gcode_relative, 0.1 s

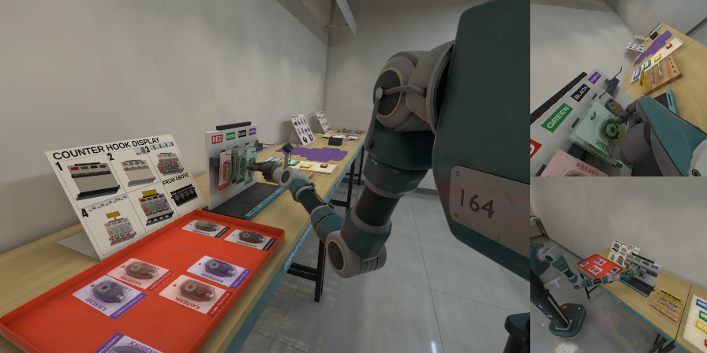R 204 -800 156, 82 -56 -7, -56 -83 -2, 24, tips 15 20 124, 15 72 125, 7 45 63, -10 42 56, -22 42 51. Base. Camera 327 156 400, -16 -94 -28, -99 17 2

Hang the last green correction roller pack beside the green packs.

G91 G1 X4.6 Y-2.5 Z-0.7 A0.0 B0.0 C0.0 S8.3
